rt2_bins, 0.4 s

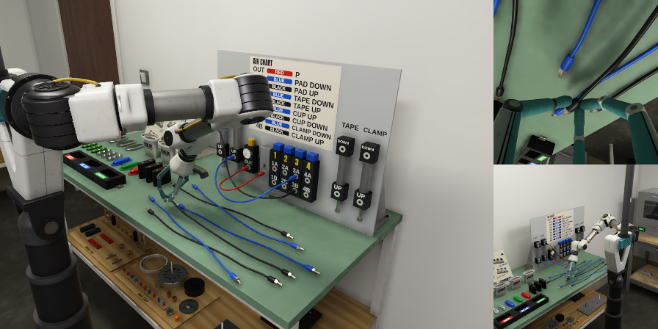R 428 75 51, -11 48 -87, -99 -8 9, 9, tips 0 -12 199, 6 10 198, -4 8 197. Base. Camera -223 -933 668, 67 63 -38, 69 -72 1

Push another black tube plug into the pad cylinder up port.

0 137 130 147 127 127 104 247 128 128 128 128 128 128 128 128 128 128 128 128
